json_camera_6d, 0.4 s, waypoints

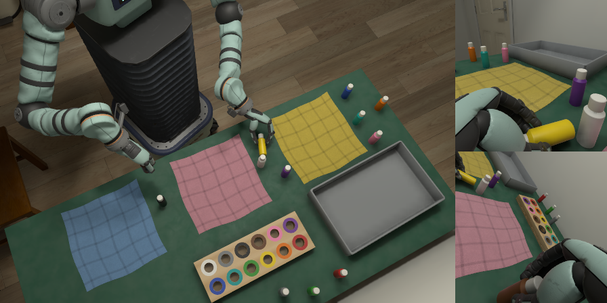R -231 33 1052, -1 36 93, 81 55 -20, 17, tips 13 23 104, 18 52 106, 3 54 105. L 111 -34 1220, 6 91 40, -100 9 -5, 18, tips 13 -23 104, 18 -54 105, 4 -54 106. Base. Camera 1152, 1 -36 -93
{"right": {"position": [-0.231, 0.033, 1.052], "rotation": [0.583, -0.755, 0.300, 0.812, 0.547, -0.201], "gripper": 0.017, "thumb": [0.013, 0.023, 0.104], "index": [0.018, 0.052, 0.106], "middle": [0.003, 0.054, 0.105]}, "left": {"position": [0.111, -0.034, 1.220], "rotation": [0.076, 0.395, -0.915, -0.995, 0.085, -0.046], "gripper": 0.018, "thumb": [0.013, -0.023, 0.104], "index": [0.018, -0.054, 0.105], "middle": [0.004, -0.054, 0.106]}, "base": [0.000, 0.000, 0.000]}

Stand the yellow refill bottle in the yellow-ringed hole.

{"right": {"position": [-0.231, 0.032, 1.052], "rotation": [0.583, -0.755, 0.301, 0.812, 0.547, -0.201], "gripper": 0.003, "thumb": [0.013, 0.034, 0.101], "index": [0.017, 0.045, 0.103], "middle": [0.004, 0.049, 0.104]}, "left": {"position": [0.116, -0.080, 1.161], "rotation": [-0.158, 0.503, -0.850, -0.986, -0.027, 0.167], "gripper": 0.004, "thumb": [0.014, -0.033, 0.102], "index": [0.018, -0.048, 0.103], "middle": [0.004, -0.051, 0.104]}, "base": [0.000, 0.000, 0.000]}
